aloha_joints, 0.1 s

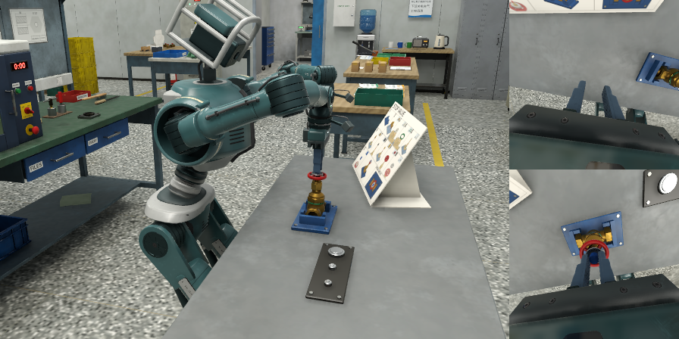R joints 114 15 -102 108 -69 79 -92, 358 2 987, 0 -1 -100, 0 -100 1, 17. L joints 120 71 -103 129 -73 96 -122, 329 271 1011, 0 0 -100, 0 -100 0, 32. Torso joints 352. Base. Camera 557 -1316 1434, -27 91 -32, 96 28 -1
[2.096, 1.232, -1.800, 2.257, -1.266, 1.674, -2.124, 0.29, 1.992, 0.267, -1.775, 1.882, -1.202, 1.379, -1.604, 0.15, 0.352, 0.000, 0.000, 0.000]

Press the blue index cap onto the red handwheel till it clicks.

[2.095, 1.232, -1.800, 2.257, -1.267, 1.674, -2.124, 0.29, 1.991, 0.266, -1.776, 1.881, -1.203, 1.378, -1.604, 0.29, 0.352, 0.000, 0.000, 0.000]
